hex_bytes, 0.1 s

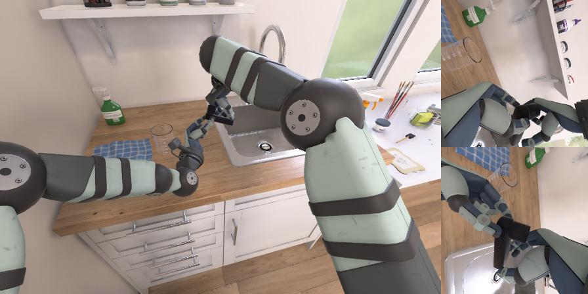R 19 314 515, 43 90 0, -62 29 73, 29, tips 12 16 104, 20 59 106, 5 57 105, -8 36 47. L -38 299 475, 63 -45 64, 56 -32 -77, 14, tips 12 -19 104, 12 -55 105, 6 -37 54, -8 -34 49. Camera 477, 0 65 76, 100 0 0

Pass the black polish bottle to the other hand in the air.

75A7D48218008008006DB7FF7DF80180082480080082F80080080081A80D7F780F800800800FFE800800800800800800800800800800800800
